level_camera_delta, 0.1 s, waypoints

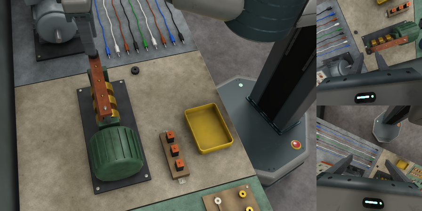R 59 364 835, 0 100 0, 52 0 -85, 128. L -149 535 512, 0 100 0, 8 0 -100, 43. Camera 763, 1 85 53, 100 -2 0

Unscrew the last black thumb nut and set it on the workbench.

R499500500 L500506500500506500500
